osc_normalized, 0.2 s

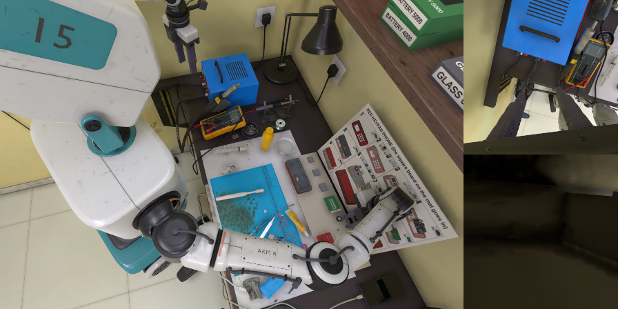R 530 -521 18, -2 1 -100, -49 -87 0, 23. L 423 259 250, 0 0 -100, 0 -100 0, 60. Base. Camera 82 -364 898, 31 33 -89, 75 -66 2

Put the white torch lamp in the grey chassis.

[0.002, -0.002, -0.001, 0.004, 0.001, 0.001, 0.84, 0.000, 0.000, 0.000, 0.000, 0.000, 0.000, 0.06, 0.000, 0.000, 0.000]
